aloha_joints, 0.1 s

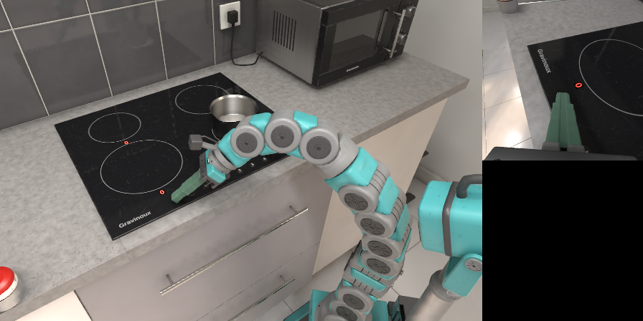R joints 22 -2 -5 15 35 28 154, 529 44 930, 69 21 -69, 30 -95 1, 0. Torso joints 111. Camera 279 583 1545, 14 -74 -66, -98 -18 0
[0.375, -0.030, -0.081, 0.254, 0.605, 0.496, 2.681, 0.00, 0.111]

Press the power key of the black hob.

[0.375, -0.030, -0.082, 0.256, 0.603, 0.497, 2.680, 0.00, 0.111]
